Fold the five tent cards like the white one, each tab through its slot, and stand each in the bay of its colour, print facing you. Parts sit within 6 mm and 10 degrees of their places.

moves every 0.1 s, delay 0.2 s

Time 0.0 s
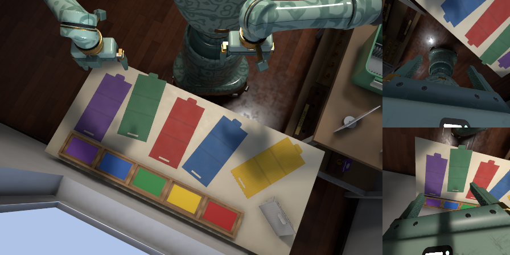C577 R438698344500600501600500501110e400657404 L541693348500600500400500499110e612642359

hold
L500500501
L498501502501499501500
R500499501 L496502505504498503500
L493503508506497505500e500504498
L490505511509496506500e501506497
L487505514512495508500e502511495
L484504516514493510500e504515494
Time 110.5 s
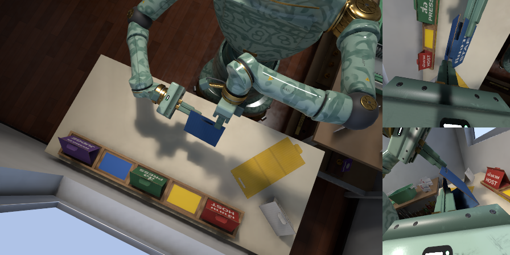C577 R510718311588500452453520414001e453730408 L522707301476588459542547577001e603663300

R498495497507501496500
R498497499504501498500
hold
hold
R500499500500500500500
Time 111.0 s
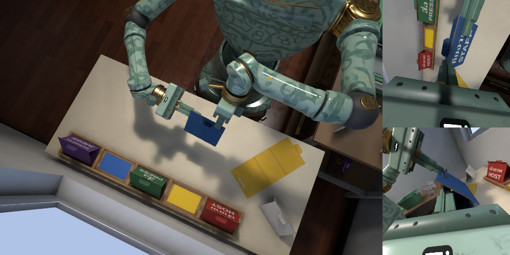C577 R509716310588501453455532417001e452728407 L522707301477588459542547577000e603663300

hold
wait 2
R500499500500501500511
R499499500
R499499500
R499499500500501499500
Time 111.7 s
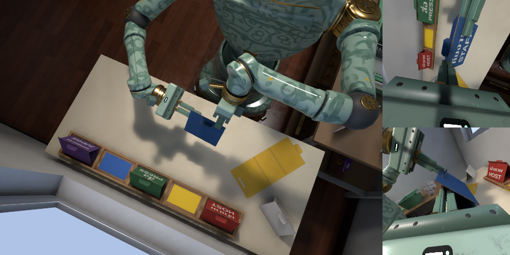C577 R509716310588501452455532417012e452727407 L523708301477588459542547577000e603663300

R499499501
R497500502
R494500504
R489499507
R482499511
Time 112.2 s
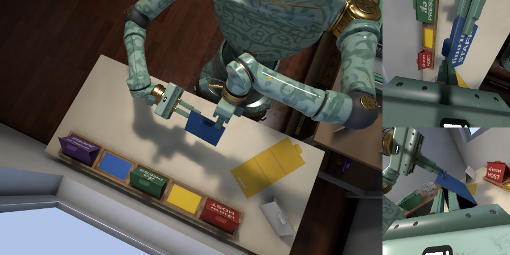C577 R508716311587500452454533417011e451727408 L523707301477588459543547577000e603663300

R475499515
R471499517
R473499515
R479500512e497498511
R488500508e500501506
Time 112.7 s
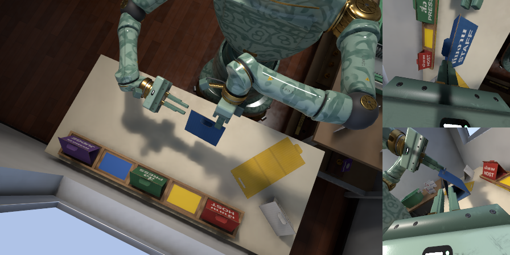C577 R496716317587500451454533418012e447724417 L523708301477588459543547577000e603663300

R496500503e501501501
hold
hold
hold
hold
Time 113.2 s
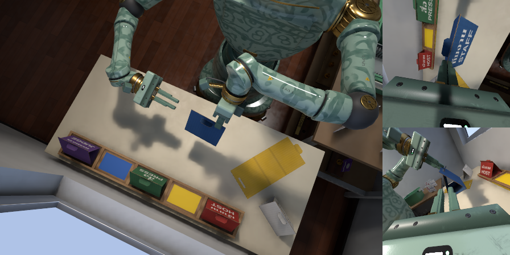C577 R491716320588500452454533417012e447724418 L523708301477588459543547577000e603663300

R501499501
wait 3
B502497494
B506490482
B510482468
B514474457
B517469448
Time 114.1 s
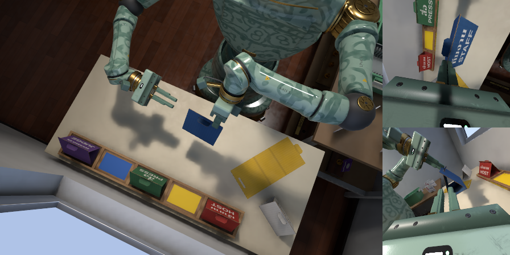C577 R485716323586500448451533419012e443724424 L516707303475588460545547576000e592663298

R499499501 B518466443
B518465440
B517467443
B516471449
B513477459
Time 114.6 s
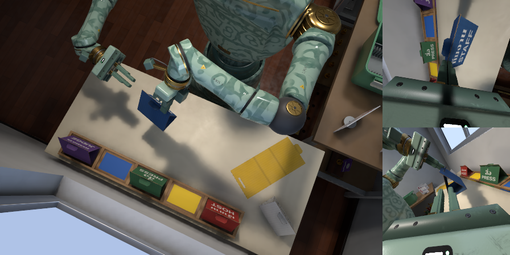C577 R446716344573500432436533431012e426724453 L472708318468588466560547565000e545663297

B509484472
B504492487
hold
L503499499500500501500
hold
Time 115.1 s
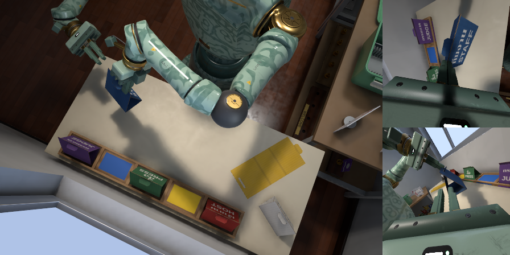C577 R427716358565500424428533438012e420724465 L450708330465588469567547558000e525663300

hold
hold
hold
R492500512 L502505487501493499500
R486502526499501501500e506501517 L504512472502485499500
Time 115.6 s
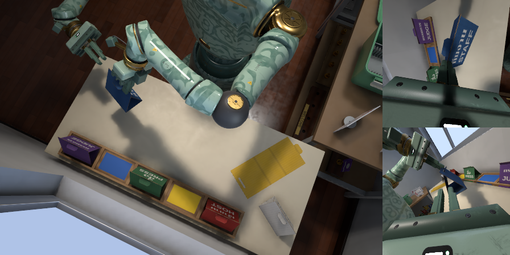C577 R428716358565500424429533438012e421724465 L451708329464588469567547558000e526663300

R500508537497502505500e521512530 L505517460503479498500
R519513543494504508500e532514543 L505520453503476498500
R532516543492505510500e538509550 L501523452502479498500
R539518540492505511500e542507548 L496525454501485498500
R542519538492504511500e549507544 L492525459500491499500
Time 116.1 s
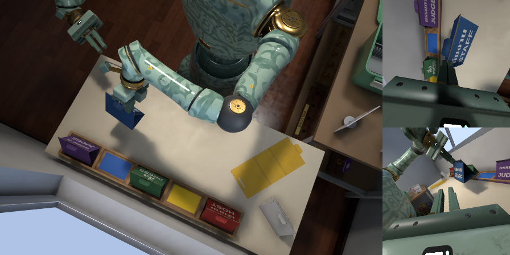C577 R430720375561501421423523441012e433728484 L453716310478591464545542579000e529667297

R542518536492504511500e555506538 L490523466
R539515533493504510500e557504531 L491517476
R534514529494503509500 L493511484
R526511522495502507500 L496505492
R519507515496502505500
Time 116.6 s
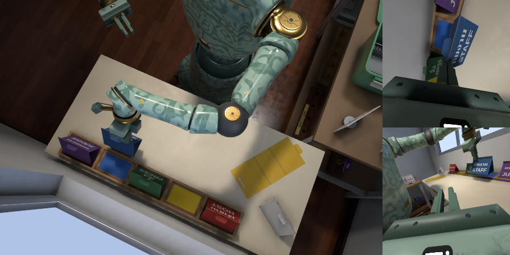C577 R450729394553501415415499447012e461730503 L448728291484591463537540584000e527676297

R511503508
hold
hold
R500500500
L500500499
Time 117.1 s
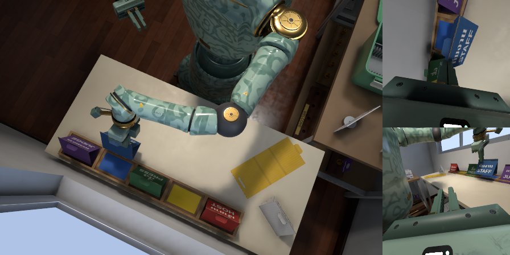C577 R457732400551500414414491449012e470730506 L447729290484591462537541583000e527677297

L497501494
L494502488
L492503482
L491504478499499501500
L489507474
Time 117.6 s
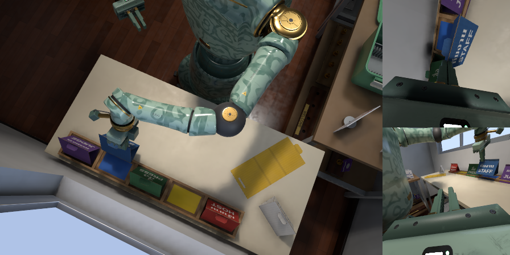C577 R457732400551500414414491449012e470730506 L445730286484591462537541583000e526679298

L488510473
L491512480
L495513488
L498511495
L500509498
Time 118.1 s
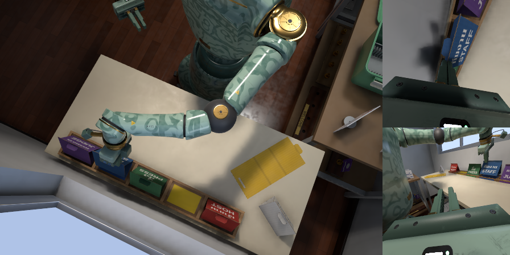C577 R457732400551500414414491449012e470730506 L440735274484591462536542584000e520683302

L501507500
L500505501
hold
hold
L501500500
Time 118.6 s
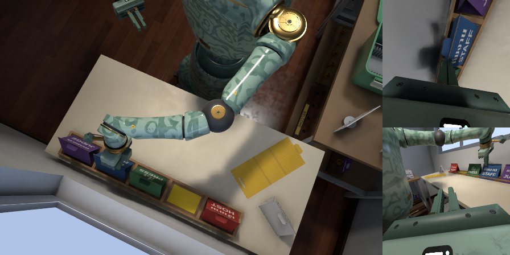C577 R457732400551500414414491449012e470730506 L439739273483591461535542583000e520685303

hold
hold
hold
L500499500500500499516
hold
hold
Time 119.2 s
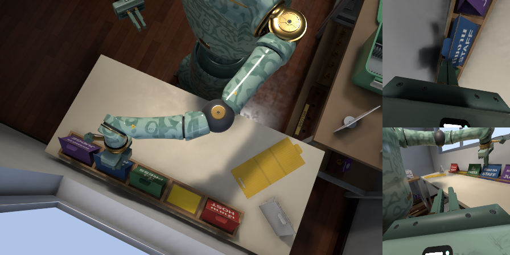C577 R457732400551500414414491449012e470730506 L439739273483591462536542584011e520685303

hold
L501499501
hold
L501497501
L501495502
L502492503
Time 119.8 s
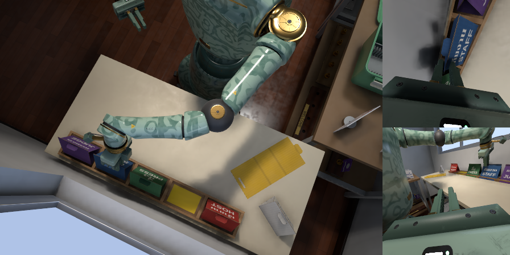C577 R457732400551500414414491449012e470730506 L440739273484591461536542583016e520685303

L502487505
L505481508500503500500
L508476513501507498500
L512479515503515495500
L516489515505524492500
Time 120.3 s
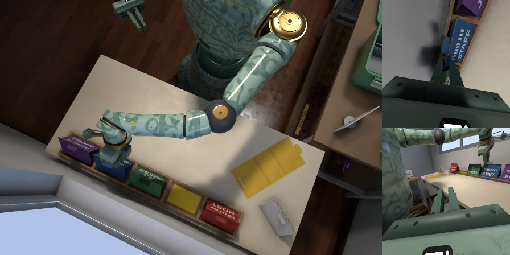C577 R457732400551500414414491449012e470730506 L441732276483591462539542582016e524681300

L518499514506531490500
L519503513506533490500
L519505512506533489500
L519506512506533489500
L519505512507533490500e509502495
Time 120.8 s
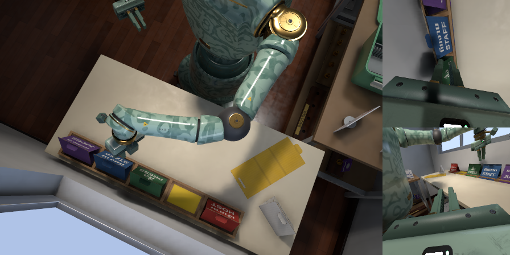C577 R457732400551500414414491449012e470730506 L450729284482596478579527554016e532682294

L520505511507533490500
L519505510506531490500
L517505509505528491500
L513503507504522493500
L510502505503516495500
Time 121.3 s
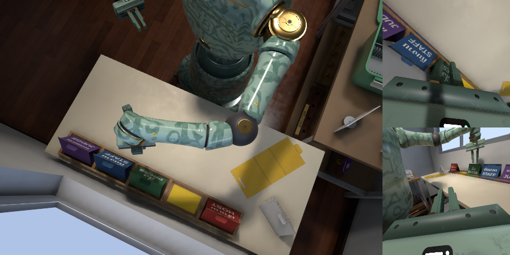C577 R457732400551500414414491449012e470730506 L460732290493600496600507500016e536684293

L506501503501510497500
hold
hold
hold
B499501503
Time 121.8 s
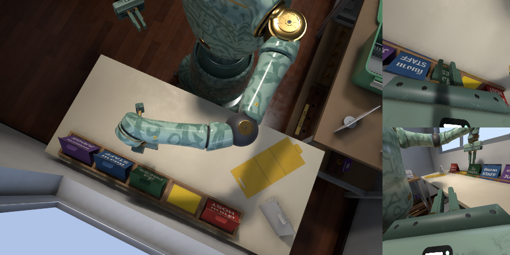C577 R457732400551500414414491449012e470730506 L464733291500600500598500478016e536684293

B497505513
B494510527
B491515542
B488519554
B485523562
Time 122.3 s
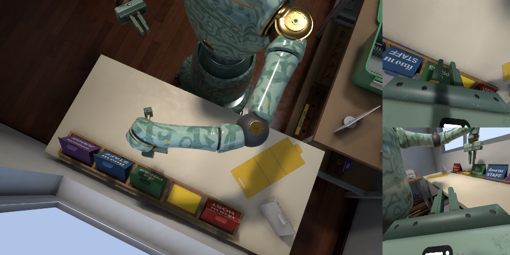C577 R461732394556500417417491444012e469730503 L475733287500600500599500484016e544684292

B483525568
B483525571
B483525572
B483524569
B485523563
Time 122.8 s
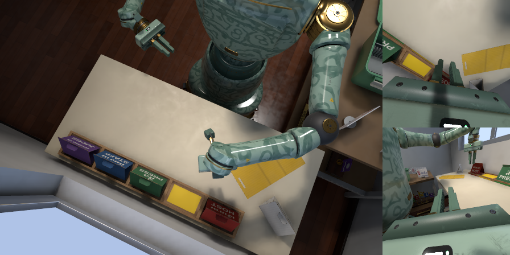C577 R490732371577500436436491424012e467730476 L533733271499600500599501512016e600684296

B487520554
B490515543
B493510530
B497506515
hold
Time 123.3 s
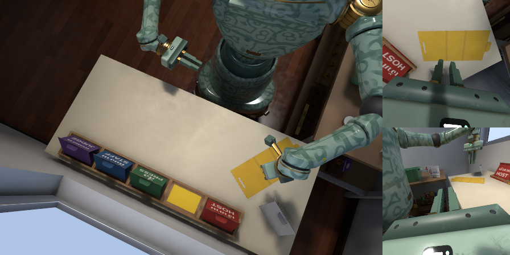C577 R513732360587500451451491413012e470730459 L573733270499600500595501530016e635684307

hold
hold
hold
hold
hold
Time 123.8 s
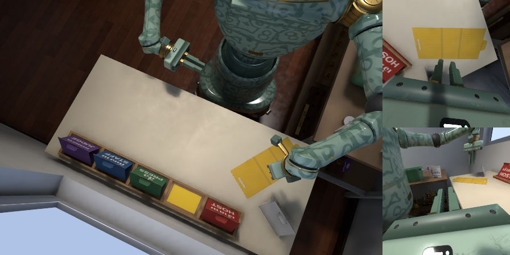C577 R513732360588500452452491413012e470730458 L574733270500600500595500531016e636684308

R500500500500500500512 L500501500500500500540
R502500500 L500510499500500500540
R505501500 L499521498500500500540
R507501500499501500500 L498532497500501500523
R508501500 L498538496
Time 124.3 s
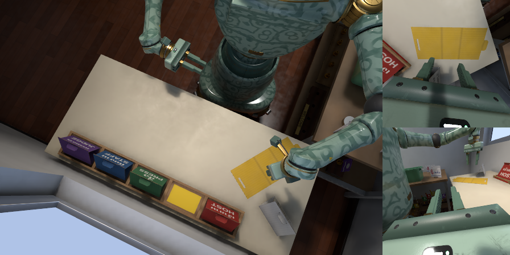C577 R514732360588500452452491413024e471730458 L574738270500600500595500531070e635687308

R509502500499500501500 L498541497500501500500
R509502499499500501500 L498540497
R509502499 L498535498
R509502500500501500500 L499527499
R508502500499501501500 L500517500
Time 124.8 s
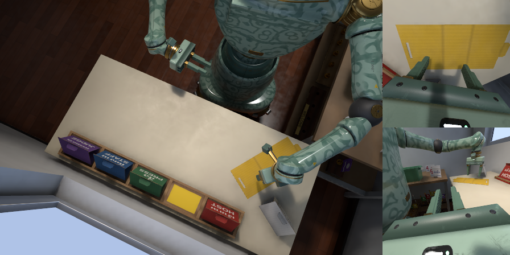C577 R519733359587500451451489413024e473732458 L573759267500600501596500529080e631699310

R508502500 L500510501
R509502499 L499505503500499500500
R509502499499501500500 L498503505500498499500
R508502499 L496503507500497499500
R508502500 L495503510500496499500
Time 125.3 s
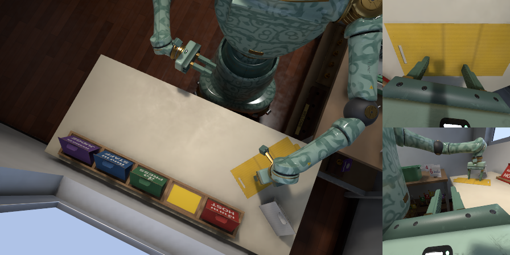C577 R524734359586500450450488414024e477734459 L572763268499600499595501531079e631702311

R509502499500500501500e508505500 L494503512501495499500
R509502499499501501500e509505500 L494503512501494499500
R508502499e507504501 L494503512501494499500
R508502500 L494503512501494499500
R508502500499500501500 L493503513501494499500
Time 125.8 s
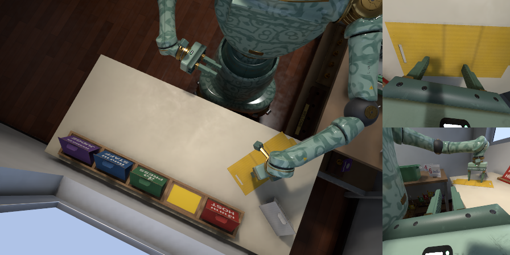C577 R529736358586500448449486415024e480736459 L569763273499600499591501541079e631702311

R509502499 L493503513501494499500
R509503499499501501500 L494503513501494499500
R508503499 L494503512501494499500
R508502500 L494503512501494498500
R508502499 L493503513501495498500
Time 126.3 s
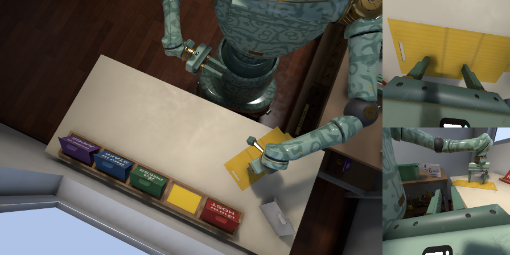C577 R533737358585500448448484416024e483738459 L566764278499600499586501550080e631702311

R508502499499501501500 L493503513501495499500
R509503499 L494503513501494499500
R509503499 L494503513501494499500
R508502499499501501500 L493503513501495499500
R508502499e511503501 L493503512501495499500
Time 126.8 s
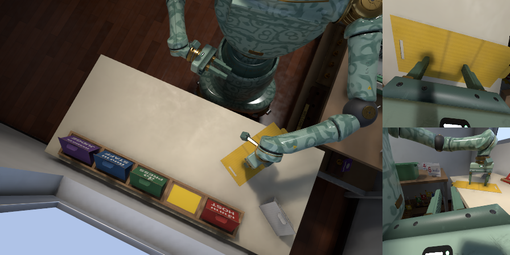C577 R538739357585500447448483417024e487740459 L562764284499600499579501561080e630702311

R508503499e511503500 L494503513501494499500
R508503499499500501500 L494503513501494499500
R508503499 L493503512501494499500
R508503499500501502500 L493503512501494499500
R508504499500501502500 L493503513501494499500
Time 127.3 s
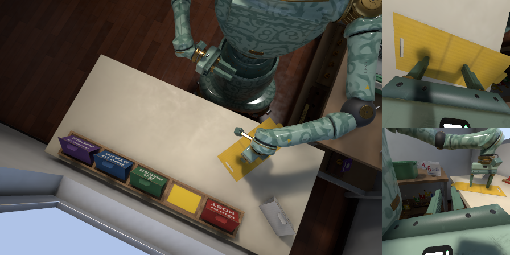C577 R542740357584501446447480418024e492741459 L558764290499600499572501569080e628702311

R508504499499501501500 L494503513501494499500
R508504499499501501500 L494503513501494499500
R508504499499501502500 L494503513501495499500
R507504498499501503500 L493503512501495499500
R507505498499500503500 L493503512501494500500
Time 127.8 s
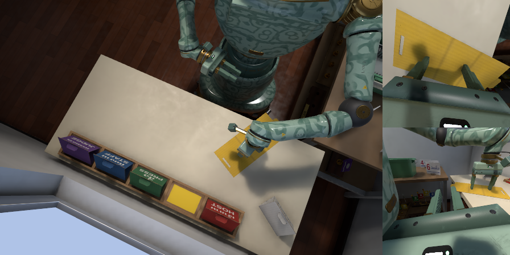C577 R547743356583502444446478419024e497742459 L555764296500600499564501577080e625701310

R506506498499500503500 L493503513501494500500
R506507498500501503500 L493503513501494499500
R506506498500501503500 L494503513501494499500
R505507497499501504500e511503499 L494503513501494500500
R504508497499501505500 L493503513501494500500
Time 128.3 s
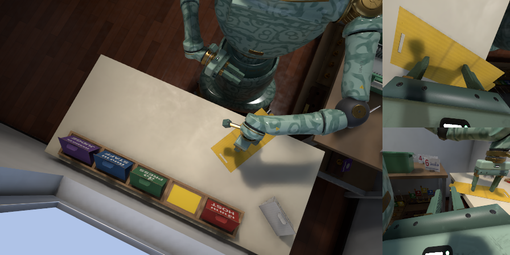C577 R551746355582506443446473420024e500743458 L551764302500600499554501584080e622701311

R504508497499501505500 L493503512501494500500
R503508497499501505500 L493503512500494500500
R502508497499502505500 L494503513500494499500
R502508497499501505500 L494503512500494500500
L496503508
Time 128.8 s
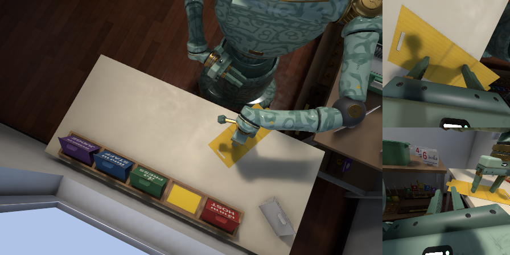C577 R553750353579513441447467422024e505744458 L548764307500600499544500590080e619700311

L498503503
R500500500
hold
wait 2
R501503499500501502500 L497502505500497500500
R501505498500501503500 L495502510500495500500
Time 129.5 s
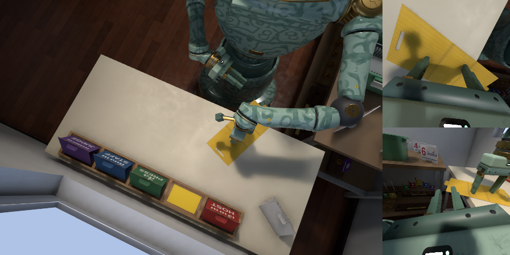C577 R553752353579514441448465422024e505745457 L547764309500600500542500591079e618700311

R501504499500501503500 L495502510500495500500
R501503499 L496502507500496499500
R501502499500500501500 L498502504
hold
hold
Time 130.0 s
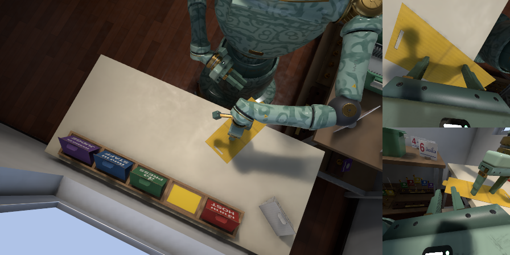C577 R554754352578518440448463423024e507745457 L544764313500600500535500594080e616700311

hold
Re495500501
Re482499499
Re471498497 L500502501
Re467497496
R502501500495501503500e472497495
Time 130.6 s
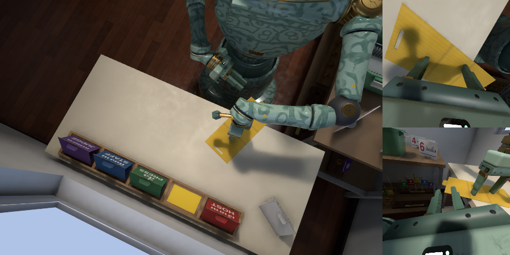C577 R554754352578518440449463423024e500744456 L544764313500600500535500594080e616700311

R511505498482501511500
R518508497470502518500
R521509495465502520500
R520509494465502521500e511504496
R518509493465502522500e516505495
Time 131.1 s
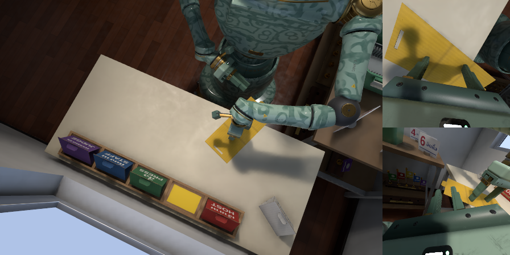C577 R559756351573512433457432441024e499744456 L544764313500600500535500594079e616700311

R516510492467502522500e525506495
R515511489471501523500e526507491
R514510486478500521500
R516506483487499513500
R517502481495500505500
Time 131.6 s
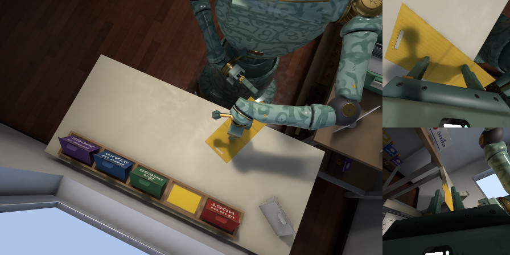C577 R568762345569499428491401493024e510748452 L544764313500600500535500594079e616700311

R514500484499500502500
R509500489
hold
hold
hold
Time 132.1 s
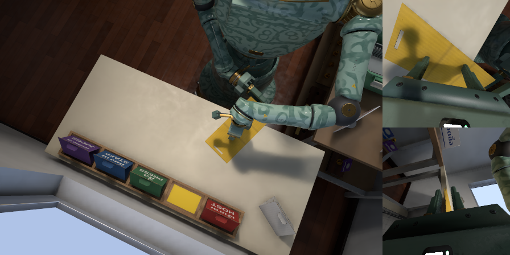C577 R575763338569499428500400501024e514751445 L544764313500600500535500594079e616700311

R500500500
R500500500500500500476
hold
hold
hold
R500499500
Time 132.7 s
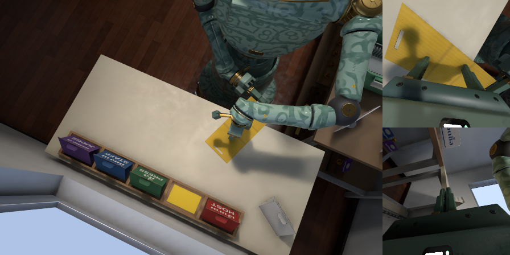C577 R575763337569499428500400501001e514751444 L544764313500600500535500594079e616700311

R500498500506500494500
R500497500514500485500
R499496499522500477500e494501498
R498495499528500471500e492502497
R498494498531500468500e491502496
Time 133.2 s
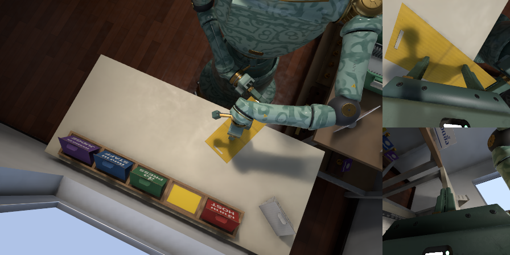C577 R575762337569500428480404481000e513752444 L544764313500600500535500594079e616700311

R497495497532500467500
R496495497531500466500
R496496496531500466500
R496497496530500468500e493502495
R496498496527500471500e496501496
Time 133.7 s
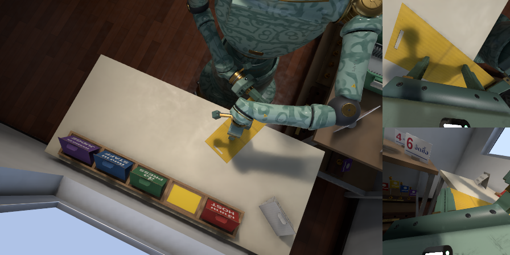C577 R574760336569500428437451440000e509752442 L544764313500600500535500594079e616700311

R497498497522500476500e497501497
R498498498517500482500
R499499499510500489500
hold
hold
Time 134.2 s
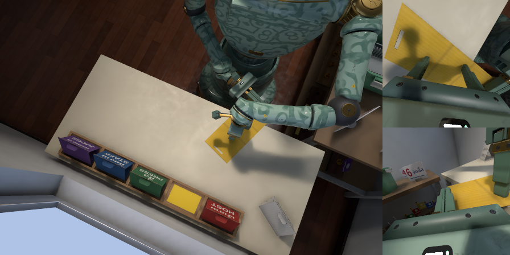C577 R572760335570500428429510431000e505753440 L544764313500600500535500594079e616700311

R501498501491500507524
R502498503482500517500
R500500508475501525500e505497510
R496501512470501530500e505494515
R494502514469500532500e504493516
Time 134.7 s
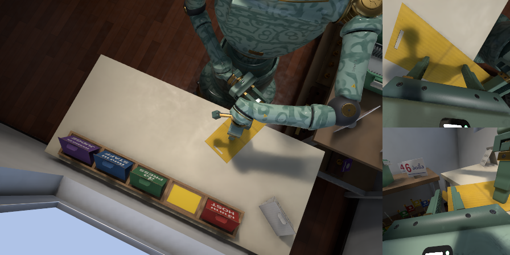C577 R573760336569500428429479432024e506752442 L544764313500600500535500594079e616700311

R493503514468500533500e506493517
R495504511467500533500e510494515
R498504508468500533500e512495511
R499504505470500531500e513496508
R499504502473500528500e512498504
